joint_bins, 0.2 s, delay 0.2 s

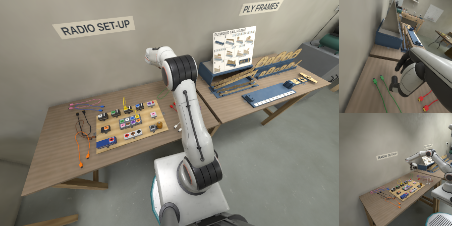R joints -6 40 74 -70 84 107, 769 -92 120, 27 -11 -96, -20 -98 5, 8, tips 24 46 155, 25 88 157, 9 62 105, -14 57 94, -30 55 85. Torso joints 508. Base. Camera 13 139 714, 57 -15 -81, -25 -97 0

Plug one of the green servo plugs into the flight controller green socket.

131 149 99 131 153 143 15 128 128 128 128 128 128 128 128 128 128 128 128 128 128 128 128 128 128 128
